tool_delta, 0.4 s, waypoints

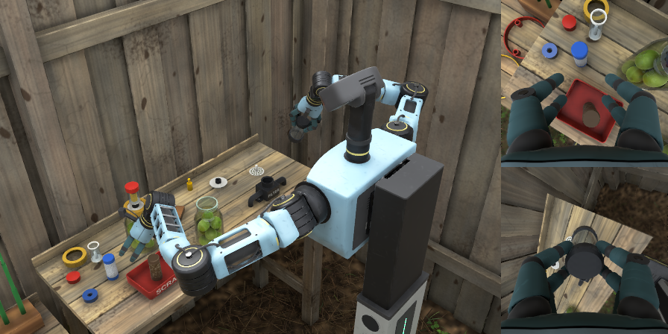R 155 1031 1725, -26 89 37, 86 39 -34, 30, tips 19 -23 130, 19 23 130, -19 23 130, -19 -23 130. L -395 1140 1207, -50 85 13, 25 0 97, 57, tips 19 36 131, 19 -37 131, -19 -35 131, -19 35 131. Base. Camera 1278, -2 58 82, 100 3 0

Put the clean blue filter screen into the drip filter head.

R501501500500500500486t500525490i503463480m503463480r503536480 L542489546508504487499i500500500m500500500r500500499 B500500500
